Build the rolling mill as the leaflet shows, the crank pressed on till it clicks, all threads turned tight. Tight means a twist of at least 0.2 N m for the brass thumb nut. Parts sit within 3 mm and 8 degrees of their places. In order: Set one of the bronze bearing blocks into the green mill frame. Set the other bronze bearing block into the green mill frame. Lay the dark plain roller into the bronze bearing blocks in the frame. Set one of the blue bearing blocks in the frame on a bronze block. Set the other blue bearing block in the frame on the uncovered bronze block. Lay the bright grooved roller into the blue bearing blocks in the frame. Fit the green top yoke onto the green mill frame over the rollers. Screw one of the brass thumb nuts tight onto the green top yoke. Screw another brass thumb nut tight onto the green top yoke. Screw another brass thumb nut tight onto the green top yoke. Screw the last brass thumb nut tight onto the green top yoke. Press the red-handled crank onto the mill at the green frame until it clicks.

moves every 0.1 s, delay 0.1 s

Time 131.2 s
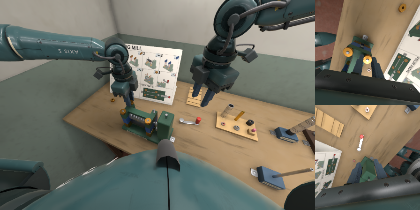C548 R535563309500600500538500408037e595484272 L469585329500600501540499592023e402517300 E504548

L502501499499554500500
L500500500500493500500
hold
hold
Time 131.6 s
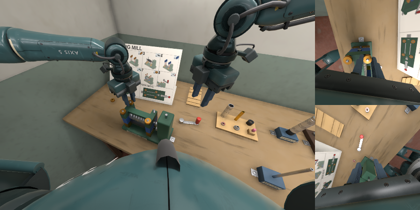C548 R535563309500600500538500408037e595484272 L469585329500600501553500585023e401518300 E504548

hold
hold
L501500500500509500500
L502501500500518500500
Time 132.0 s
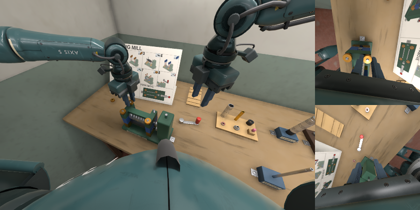C548 R535563309500600500538500408037e595484272 L469585329500600501556500583023e401518300 E504548

L502501500500515500500
hold
hold
L500500500500500500500
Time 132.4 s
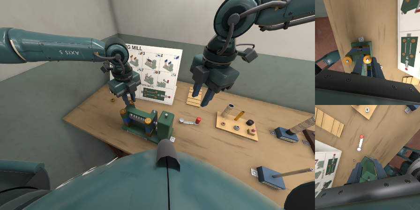C548 R535563309500600500538500408037e595484272 L469585329499600501565500576023e401518300 E504548

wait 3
R500487494 L501500500500500500514
R499474486
R498466473e511494480 L500500500
R497466463e515497479 L499498500
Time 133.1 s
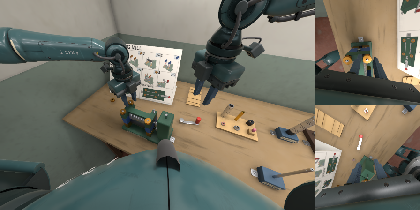C548 R535556305500600500539500408037e597482267 L470585329499600501565500576037e402518300 E504548

R498472464 L500488500500502500500
R499482472 L498479502500500500507
R499492485 L487479512500491500500
L474486523500480500500
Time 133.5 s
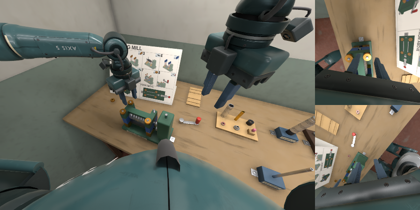C548 R534546292500600501539501408037e601480260 L469579330500600501564500577044e400516299 E504548

L462499532500470500500
L455511536500463500500
R500499500 L454521537500460500500e488511494
L456527537500460500500e493512498
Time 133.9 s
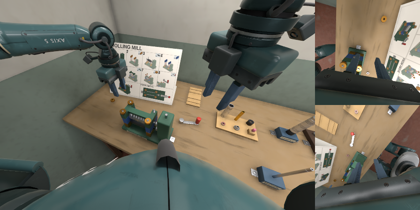C548 R534546292500600500539500408037e601480260 L452580343500600500523500597044e395519295 E504548

R500500500 L460534534500461500500e497513501
L463540531501463500500
L470546525501468501500
L477548519501474501500
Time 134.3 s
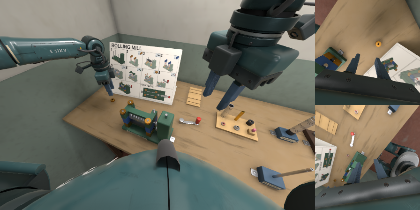C548 R534546292500600500539500408037e601480260 L435595357500600500468500595044e394526297 E504548

L487541512501483500500
L494530505501492500500
L499516502
L500506500500500500500
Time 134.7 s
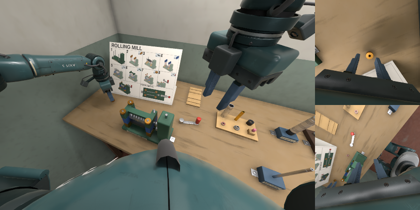C548 R534546292500600500539500408037e601480260 L430611361500600500448500586044e396533299 E504548

hold
hold
L499506504
L497512507
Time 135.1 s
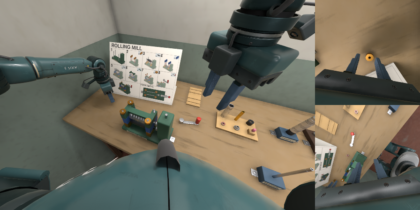C548 R534546292500600500539500408037e601480260 L430611361500600500449500586044e396533299 E504548

L498514505
L500511501
L500506500
hold
